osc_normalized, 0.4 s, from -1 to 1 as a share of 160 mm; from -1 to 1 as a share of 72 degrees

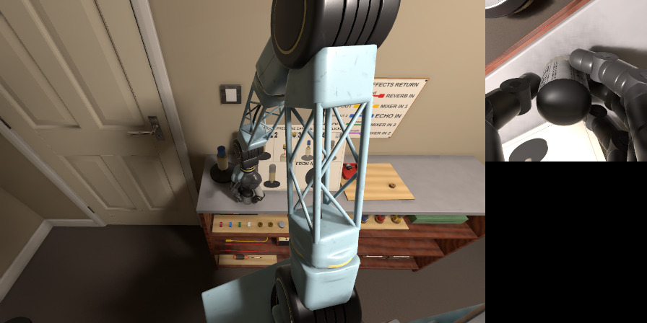R 497 -18 881, 0 0 -100, 84 55 0, 47, tips 0 -38 176, 30 12 178, 0 32 178, -30 15 178. Camera 17 176 1623, 65 -24 -72, -34 -94 0

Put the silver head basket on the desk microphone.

[0.049, 0.015, 0.338, 0.000, -0.001, 0.316, 0.58, 0.000, 0.018, -0.002, 0.000, -0.008, -0.001, 0.000, -0.007, 0.000, 0.000, -0.014, 0.000]
